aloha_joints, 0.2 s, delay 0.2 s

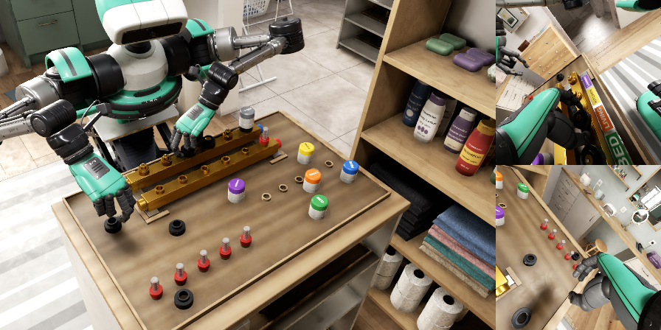R joints 111 67 -66 97 89 -82 11, 581 -299 1022, 0 0 -100, 94 35 0, 28, tips 15 25 124, 24 68 125, 6 68 126, -10 40 66, -21 39 59. L joints 130 44 -97 121 116 -53 -10, 402 -16 941, -1 0 -100, -10 100 0, 47, tips 15 -16 124, 24 -78 125, 6 -78 126, -10 -40 66, -21 -39 59. Torso joints 131. Base. Camera 1216 -487 1707, -57 49 -66, 60 80 6
[2.277, 0.762, -1.698, 2.117, 2.026, -0.923, -0.176, 0.49, 0.015, -0.016, 0.124, 0.024, -0.078, 0.125, 0.006, -0.078, 0.126, -0.010, -0.040, 0.066, -0.021, -0.039, 0.059, 1.934, 1.164, -1.150, 1.697, 1.547, -1.423, 0.184, 0.29, 0.015, 0.025, 0.124, 0.024, 0.068, 0.125, 0.006, 0.068, 0.126, -0.010, 0.040, 0.066, -0.021, 0.039, 0.059, 0.131, 0.000, 0.000, 0.000]

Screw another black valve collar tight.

[2.584, 0.667, -1.876, 2.320, 1.540, -0.941, 1.060, 0.49, 0.015, -0.016, 0.124, 0.024, -0.078, 0.125, 0.006, -0.079, 0.126, -0.010, -0.040, 0.066, -0.021, -0.039, 0.058, 1.933, 1.164, -1.151, 1.697, 1.546, -1.421, 0.183, 0.28, 0.015, 0.026, 0.124, 0.024, 0.068, 0.125, 0.006, 0.068, 0.126, -0.010, 0.040, 0.066, -0.021, 0.039, 0.059, 0.131, 0.000, 0.000, 0.000]
